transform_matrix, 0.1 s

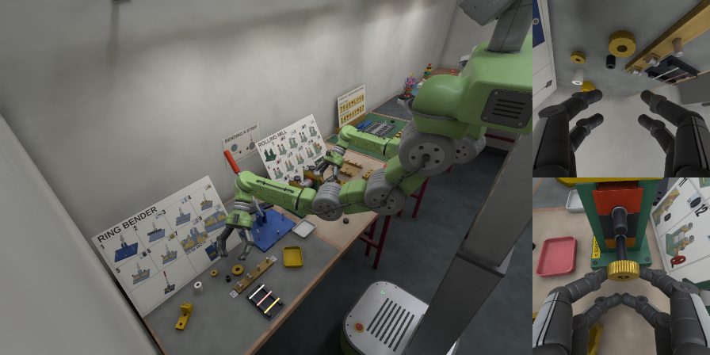R 526 -53 54, 3 70 -71, 100 -5 0, 34, tips 18 -22 147, 18 28 147, -18 6 142, -18 -7 142. L 473 545 106, -40 68 -62, -86 -50 0, 49, tips 19 33 147, 18 -32 146, -18 -32 146, -18 32 146. Base. Camera -63 849 841, 61 -55 -58, -71 -71 -7
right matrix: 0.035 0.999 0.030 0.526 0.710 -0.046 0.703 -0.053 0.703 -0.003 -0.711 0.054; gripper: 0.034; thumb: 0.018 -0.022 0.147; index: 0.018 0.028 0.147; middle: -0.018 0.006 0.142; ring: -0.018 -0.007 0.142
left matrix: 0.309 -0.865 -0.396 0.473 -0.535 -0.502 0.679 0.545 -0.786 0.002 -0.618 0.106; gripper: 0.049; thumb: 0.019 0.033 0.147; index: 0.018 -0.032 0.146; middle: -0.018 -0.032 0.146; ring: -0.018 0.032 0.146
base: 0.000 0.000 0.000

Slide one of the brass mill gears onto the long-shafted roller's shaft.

right matrix: 0.035 0.999 0.030 0.526 0.711 -0.045 0.702 -0.040 0.703 -0.003 -0.711 0.053; gripper: 0.019; thumb: 0.018 -0.008 0.142; index: 0.018 0.008 0.141; middle: -0.018 0.003 0.140; ring: -0.018 -0.004 0.141
left matrix: 0.309 -0.865 -0.396 0.472 -0.535 -0.502 0.679 0.545 -0.786 0.002 -0.618 0.107
